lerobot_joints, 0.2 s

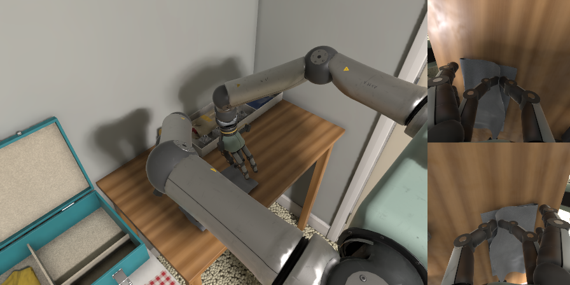R joints 97 6 -128 61 -67 33 -36, 598 -114 46, -20 -1 -98, -98 -1 20, 0, tips 0 -11 144, 23 78 145, 0 6 144, -23 78 145. L joints 98 7 -128 62 -67 33 -34, 599 119 47, -19 0 -98, 98 1 -19, 0, tips 0 9 146, 23 -77 145, 0 -5 148, -23 -87 141. Torso joints 703. Base. Camera 96 459 886, 53 -49 -69, -70 -71 -3
{"right_j1.pos": 97.4, "right_j2.pos": 6.4, "right_j3.pos": -127.7, "right_j4.pos": 60.8, "right_j5.pos": -67.4, "right_j6.pos": 32.7, "right_j7.pos": -35.7, "right_grip.pos": 0, "right_thumb_x.pos": 0.0, "right_thumb_y.pos": -10.9, "right_thumb_z.pos": 143.8, "right_index_x.pos": 23.0, "right_index_y.pos": 77.5, "right_index_z.pos": 145.3, "right_middle_x.pos": 0.0, "right_middle_y.pos": 5.8, "right_middle_z.pos": 144.4, "right_ring_x.pos": -23.0, "right_ring_y.pos": 77.9, "right_ring_z.pos": 144.8, "left_j1.pos": 97.9, "left_j2.pos": 7.1, "left_j3.pos": -128.4, "left_j4.pos": 61.5, "left_j5.pos": -66.5, "left_j6.pos": 33.1, "left_j7.pos": -34.2, "left_grip.pos": 0, "left_thumb_x.pos": 0.0, "left_thumb_y.pos": 9.0, "left_thumb_z.pos": 146.1, "left_index_x.pos": 23.0, "left_index_y.pos": -77.4, "left_index_z.pos": 145.0, "left_middle_x.pos": 0.0, "left_middle_y.pos": -4.8, "left_middle_z.pos": 147.6, "left_ring_x.pos": -23.0, "left_ring_y.pos": -87.0, "left_ring_z.pos": 141.4, "t1.pos": 703.0, "forward.pos": 0.0, "left.pos": 0.0, "turn_left.pos": 0.0}

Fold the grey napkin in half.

{"right_j1.pos": 97.2, "right_j2.pos": 6.1, "right_j3.pos": -127.9, "right_j4.pos": 60.1, "right_j5.pos": -67.3, "right_j6.pos": 32.9, "right_j7.pos": -35.9, "right_grip.pos": 0, "right_thumb_x.pos": 0.0, "right_thumb_y.pos": -2.9, "right_thumb_z.pos": 140.4, "right_index_x.pos": 23.0, "right_index_y.pos": 77.4, "right_index_z.pos": 145.4, "right_middle_x.pos": 0.0, "right_middle_y.pos": -4.3, "right_middle_z.pos": 140.0, "right_ring_x.pos": -23.0, "right_ring_y.pos": 77.9, "right_ring_z.pos": 144.8, "left_j1.pos": 97.7, "left_j2.pos": 6.8, "left_j3.pos": -128.6, "left_j4.pos": 60.8, "left_j5.pos": -66.5, "left_j6.pos": 33.4, "left_j7.pos": -34.5, "left_grip.pos": 0, "left_thumb_x.pos": 0.0, "left_thumb_y.pos": -5.3, "left_thumb_z.pos": 139.7, "left_index_x.pos": 23.0, "left_index_y.pos": -77.1, "left_index_z.pos": 145.6, "left_middle_x.pos": 0.0, "left_middle_y.pos": 14.7, "left_middle_z.pos": 137.5, "left_ring_x.pos": -23.0, "left_ring_y.pos": -89.1, "left_ring_z.pos": 139.9, "t1.pos": 703.0, "forward.pos": 0.0, "left.pos": -0.2, "turn_left.pos": 0.0}
